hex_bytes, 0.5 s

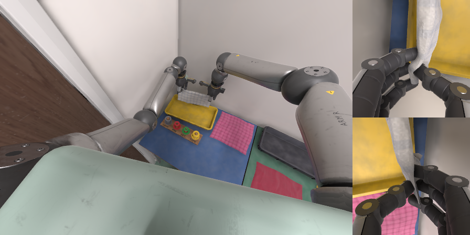R 234 609 528, 10 97 22, 40 -24 88, 0, tips 0 -5 143, 23 6 145, 0 13 147, -23 1 144. L 41 611 616, 10 97 22, -41 24 -88, 0, tips 0 12 143, 23 1 145, 0 -6 146, -23 5 145. Base. Camera 778, 0 85 52, 100 0 0

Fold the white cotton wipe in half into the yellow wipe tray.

7FA73EAB589A7FC803FFF8008008008008008008008008008008008008028CBAAF76E80D7FAFFF800800800800800800800800800800800800800800800
